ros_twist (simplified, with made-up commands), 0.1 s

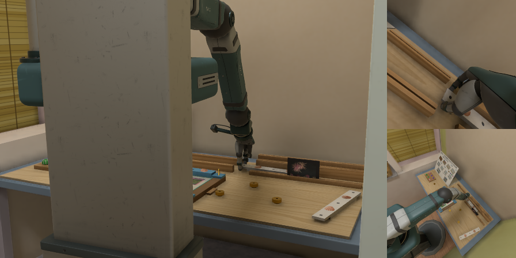R 742 16 827, 6 8 -99, 99 -12 5, 16, tips 15 26 125, 16 69 125, 6 45 64. Base. Camera -751 -404 1259, 91 37 -19, 37 -93 -1

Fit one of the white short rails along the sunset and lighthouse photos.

twist: {linear: {x: 0.012, y: 0.101, z: 0.005}, angular: {x: 0.12, y: -0.01, z: 0.01}}
gripper: {position: 0.001}
thumb: {thumb_x: 0.000, thumb_y: 0.000, thumb_z: 0.000}
index: {index_x: 0.000, index_y: 0.000, index_z: 0.000}
middle: {middle_x: 0.000, middle_y: 0.000, middle_z: 0.000}
cmd_vel: {linear: {x: 0.000, y: 0.000}, angular: {z: 0.00}}
